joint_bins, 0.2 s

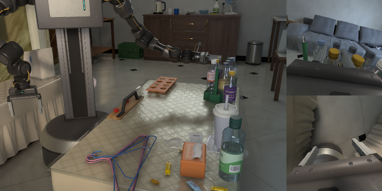R joints 60 31 -88 88 -74 -25 143, 474 -231 100, 0 0 -100, 0 -100 0, 110. L joints -30 29 44 70 19 7 45, 188 891 229, 51 86 0, 86 -51 -1, 46. Torso joints 594. Base. Camera 1704 27 584, -92 22 -34, 24 97 -1

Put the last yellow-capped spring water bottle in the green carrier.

128 128 128 128 128 128 128 255 124 125 130 146 132 119 123 107 128 128 128 128
